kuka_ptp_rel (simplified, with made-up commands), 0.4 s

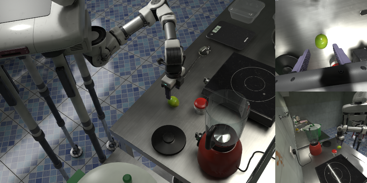R joints -29 103 78 122 71 95 130, 559 -211 100, -3 4 -100, 70 71 0, 62. Torso joints 628. Camera 433 -1095 1167, -2 65 -76, 99 -10 -12

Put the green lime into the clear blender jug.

PTP_REL {A1 0.32, A2 -2.16, A3 3.93, A4 1.28, A5 3.95, A6 -2.34, A7 -0.58}
GRIP(64.7)
